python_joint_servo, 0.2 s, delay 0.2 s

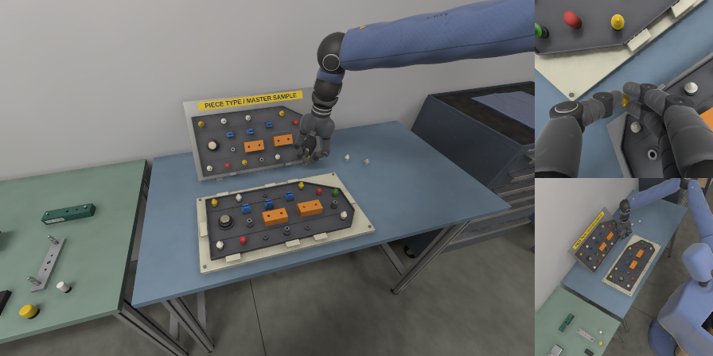R joints 113 34 -118 101 -67 15 93, 802 -175 72, 4 8 -100, 45 89 9, 0, tips 0 -13 176, 15 8 176, -15 13 178. Torso joints 639. Head -2 43. Camera 141 -8 593, 73 -2 -69, -3 -100 0
arm.servo_j([1.968, 0.598, -2.062, 1.766, -1.164, 0.259, 1.625])
arm.gripper.move(0.000)
arm.move_thumb(0.000, -0.013, 0.176)
arm.move_index(0.015, 0.008, 0.176)
arm.move_middle(-0.015, 0.013, 0.178)
torso.move(0.639)
head.move(-0.026, 0.750)

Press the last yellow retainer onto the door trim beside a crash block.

arm.servo_j([1.991, 0.604, -2.014, 1.935, -1.182, 0.231, 1.784])
arm.move_thumb(0.000, -0.010, 0.175)
arm.move_index(0.015, 0.009, 0.177)
arm.move_middle(-0.015, 0.009, 0.176)
